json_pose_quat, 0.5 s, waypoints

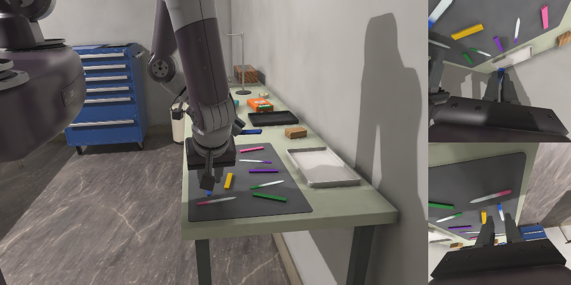R 369 66 51, 8 53 -84, -99 16 1, 25. L 463 136 130, 69 -30 -66, 65 65 38, 12. Base. Camera 216 -534 385, 25 89 -38, 96 -29 -5
{"right": {"position": [0.369, 0.066, 0.051], "rotation": [0.212, -0.620, 0.733, 0.183], "gripper": 0.025}, "left": {"position": [0.463, 0.136, 0.130], "rotation": [0.411, 0.415, 0.811, 0.025], "gripper": 0.012}, "base": [0.000, 0.000, 0.000]}

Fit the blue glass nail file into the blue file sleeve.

{"right": {"position": [0.368, 0.069, 0.045], "rotation": [0.211, -0.622, 0.731, 0.184]}, "left": {"position": [0.465, 0.134, 0.132], "rotation": [0.416, 0.418, 0.807, 0.028], "gripper": 0.000}}
